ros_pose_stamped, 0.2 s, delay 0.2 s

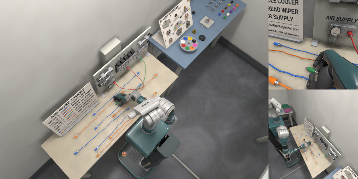R 422 -108 0, 2 53 -85, 100 -4 -1, 12, tips 17 28 106, 18 65 108, 7 43 70, -10 41 62, -22 40 55. Base. Camera -30 269 1702, 23 -31 -92, -73 -68 4
pose: {position: {x: 0.4224, y: -0.1078, z: -0.0004}, orientation: {x: -0.694, y: -0.664, z: -0.197, w: 0.195}}
gripper: {position: 0.0115}
thumb: {thumb_x: 0.0175, thumb_y: 0.0275, thumb_z: 0.1064}
index: {index_x: 0.0175, index_y: 0.0650, index_z: 0.1079}
middle: {middle_x: 0.0065, middle_y: 0.0431, middle_z: 0.0703}
ring: {ring_x: -0.0103, ring_y: 0.0408, ring_z: 0.0616}
little: {little_x: -0.0220, little_y: 0.0396, little_z: 0.0551}
base: {forward: 0.0000, left: 0.0000, turn_left: 0.000}

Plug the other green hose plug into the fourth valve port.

pose: {position: {x: 0.4222, y: -0.1079, z: 0.0048}, orientation: {x: -0.694, y: -0.665, z: -0.197, w: 0.194}}
gripper: {position: 0.0099}
thumb: {thumb_x: 0.0175, thumb_y: 0.0289, thumb_z: 0.1061}
index: {index_x: 0.0178, index_y: 0.0647, index_z: 0.1077}
middle: {middle_x: 0.0065, middle_y: 0.0435, middle_z: 0.0733}
ring: {ring_x: -0.0103, ring_y: 0.0410, ring_z: 0.0654}
little: {little_x: -0.0212, little_y: 0.0399, little_z: 0.0578}
